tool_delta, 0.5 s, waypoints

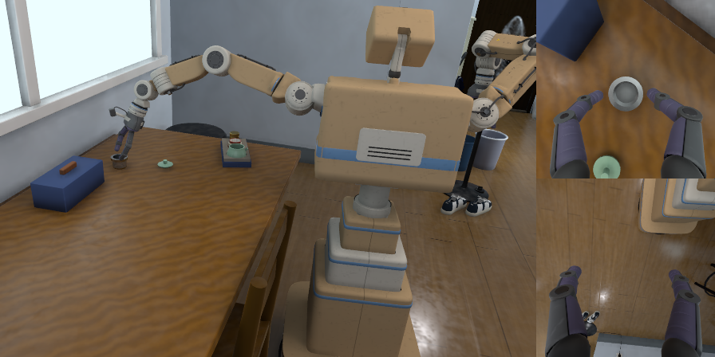R 818 506 1676, -1 100 -10, -100 0 10, 126, tips 0 -74 146, 0 74 147. L -473 641 1495, -39 90 -20, -45 0 89, 65, tips 0 40 146, 0 -41 146. Base. Camera 698, 3 43 90, 100 -7 0

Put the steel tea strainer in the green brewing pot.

R500500500500499500500i500500500 L493500515500500500485t500493500i500508500 B500500500
